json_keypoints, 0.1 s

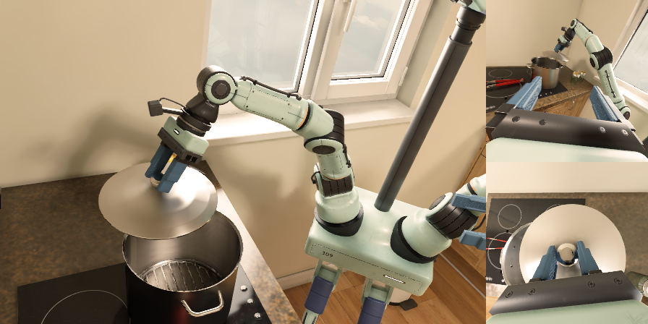R 429 -499 286, 46 -28 -85, -53 -85 0, 40. L 282 88 329, 12 -99 -7, -99 -12 7, 94. Camera 1008 -166 811, -79 -22 -57, -36 92 13
{"right": {"points": [374.6, -465.3, 387.6, 445.0, -473.1, 286.2, 413.4, -524.2, 285.9]}, "left": {"points": [268.3, 207.1, 337.4, 225.7, 81.4, 332.9, 338.6, 95.1, 325.1]}}

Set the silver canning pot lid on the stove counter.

{"right": {"points": [338.4, -515.8, 389.1, 396.7, -546.2, 288.2, 384.3, -562.8, 288.1]}, "left": {"points": [267.8, 207.3, 337.7, 225.3, 81.5, 333.2, 338.2, 95.3, 325.5]}}
